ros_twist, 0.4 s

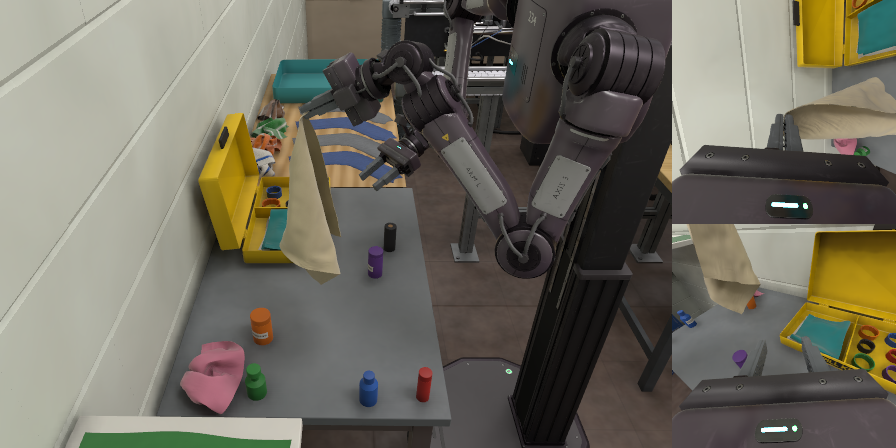R 393 -199 192, 76 50 -42, 55 -84 0, 50. L 522 54 496, 83 -25 -50, -48 15 -87, 2. Base. Camera 450 975 905, 2 -81 -59, -100 -2 -2

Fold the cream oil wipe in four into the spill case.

right_twist: {linear: {x: -0.001, y: 0.002, z: 0.001}, angular: {x: 0.00, y: 0.00, z: 0.00}}
right_gripper: {position: 0.050}
left_twist: {linear: {x: -0.001, y: 0.003, z: 0.000}, angular: {x: 0.00, y: 0.00, z: 0.00}}
left_gripper: {position: 0.001}
cmd_vel: {linear: {x: -0.117, y: 0.228}, angular: {z: -0.027}}
